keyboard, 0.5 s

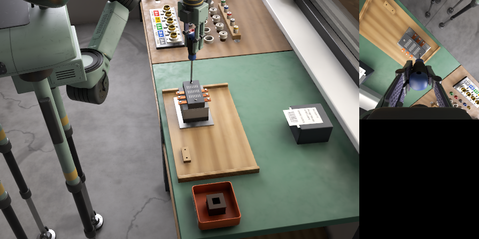R 33 740 1139, 0 100 0, -77 0 64, 31. Base. Camera 1012, -1 69 72, 100 1 0

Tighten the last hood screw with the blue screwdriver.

> a2 s3 e64 x9
